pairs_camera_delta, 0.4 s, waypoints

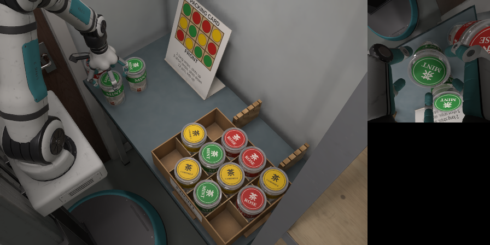R -280 -172 1279, 2 52 86, 69 -63 36, 98, tips 0 -57 146, 55 -17 147, 33 46 147, -33 46 147, -54 -18 147. Base. Camera 1155, -2 -52 -85

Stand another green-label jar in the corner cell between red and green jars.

position x=+2 y=+8 z=+15 grip=-16 thumb thumb_x=+0 thumb_y=+9 thumb_z=+1 index index_x=-8 index_y=+3 index_z=+0 middle middle_x=-5 middle_y=-7 middle_z=+0 ring ring_x=+5 ring_y=-7 ring_z=+0 little little_x=+8 little_y=+2 little_z=+0 | base forward=+0 left=+0 turn_left=+0.0
